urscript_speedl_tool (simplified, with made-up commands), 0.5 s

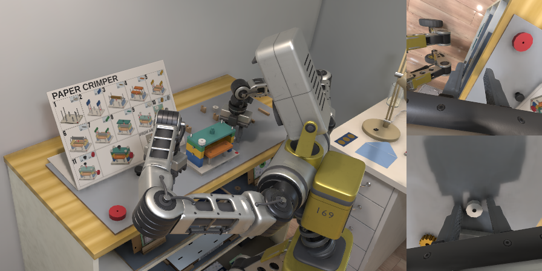R 216 993 1462, 0 100 0, 92 0 -38, 40. L -22 847 981, 0 100 0, -83 0 56, 33. Base. Camera 1016, 6 56 82, 99 -10 0

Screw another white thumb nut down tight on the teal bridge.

right: speedl(in_tool([0.000, 0.000, -0.005, 0.00, 0.00, 0.00]), a=5)
right: rq_move(255)
left: speedl(in_tool([0.000, 0.000, 0.000, 0.00, 0.00, 0.00]), a=5)
left: rq_move(179)
set_base([0.000, 0.000, 0.000])
